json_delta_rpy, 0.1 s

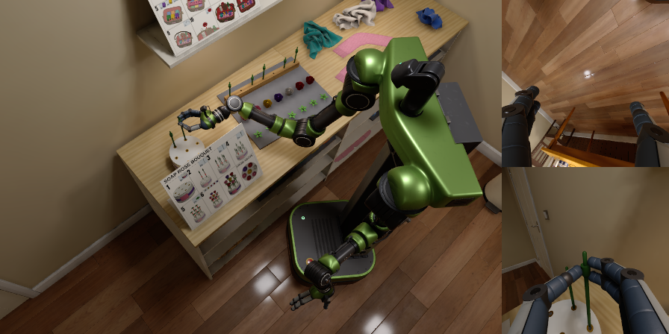R 761 -337 1058, 99 -9 -12, -9 -100 3, 6, tips 0 -12 145, 12 12 147, -12 10 146. L 282 427 804, 33 34 -88, -94 6 -33, 126, tips 0 75 145, 12 -74 147, -12 -74 147. Base. Camera 546 596 2367, -4 -46 -88, -100 8 1

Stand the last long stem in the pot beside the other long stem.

{"right": {"position": {"x": -0.1, "y": 0.0, "z": -1.5}, "grip": 0.00}}
